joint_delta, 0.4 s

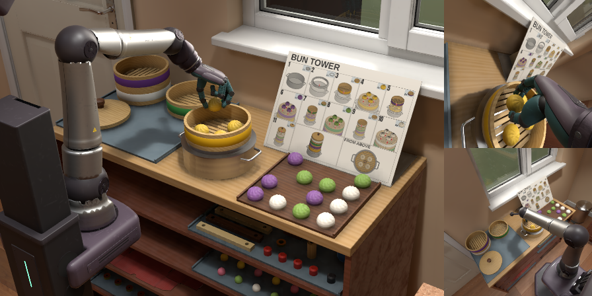R joints -15 10 -13 97 -34 54 62, 533 -61 168, -6 -6 -100, 70 -71 0, 36, tips 15 20 124, 24 72 125, 7 72 125, -10 41 59, -21 41 53. Torso joints 501. Base. Camera -808 -1115 1045, 68 52 -52, 59 -81 -5

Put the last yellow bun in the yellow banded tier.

R497528493550473435552485t500505499i499497499m500497499r499500500l500500500 B500500500
